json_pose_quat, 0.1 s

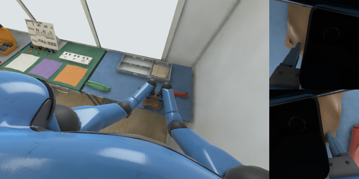R 546 -90 35, 0 0 -100, 100 0 0, 70. L 545 22 35, 0 0 -100, -100 -1 0, 70. Base. Camera 95 20 898, 49 15 -86, 29 -96 0
{"right": {"position": [0.546, -0.090, 0.035], "rotation": [0.000, 0.706, 0.708, -0.001], "gripper": 0.070}, "left": {"position": [0.545, 0.022, 0.035], "rotation": [0.000, 0.709, -0.705, 0.001], "gripper": 0.070}, "base": [0.000, 0.000, 0.000]}

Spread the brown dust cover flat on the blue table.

{"right": {"position": [0.545, -0.090, 0.025]}, "left": {"position": [0.545, 0.022, 0.025]}}
